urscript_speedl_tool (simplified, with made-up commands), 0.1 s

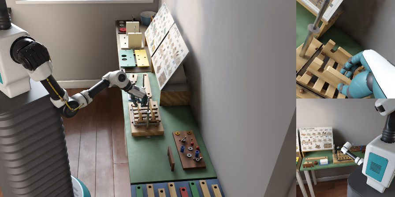R -17 1082 1499, 5 100 0, 99 -5 13, 18, tips 15 31 125, 23 64 126, 6 63 125, -10 40 66, -22 40 59. Base. Camera 1195, 2 57 82, 100 -3 0

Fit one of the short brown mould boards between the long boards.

speedl(in_tool([-0.018, 0.032, -0.107, 0.00, 0.00, 0.00]), a=5)
rq_move(207)
set_thumb([0.000, 0.000, 0.000])
set_index([0.000, 0.000, 0.000])
set_middle([0.000, 0.011, 0.005])
set_ring([0.000, 0.000, 0.000])
set_little([0.000, 0.000, 0.000])
set_base([0.000, 0.000, 0.00])
